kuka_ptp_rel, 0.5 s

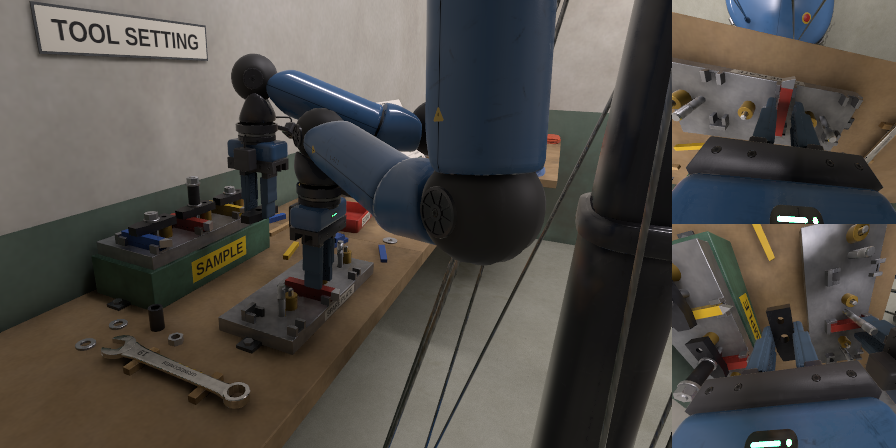R joints -32 12 99 0 -111 -58, 439 4 136, 0 0 -100, -100 0 0, 27. L joints -37 -16 115 0 -99 37, 286 62 63, 0 0 -100, 0 100 0, 23. Torso joints 826. Base. Camera -16 622 375, 41 -85 -33, -89 -45 3

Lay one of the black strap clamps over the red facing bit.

R: PTP_REL {A1 -0.72, A2 -0.68, A3 1.06, A4 0.03, A5 -0.40, A6 0.73}
R: GRIP(18.5)
L: PTP_REL {A1 20.78, A2 -1.17, A3 7.31, A4 0.05, A5 -6.12, A6 -20.77}
L: GRIP(38.3)
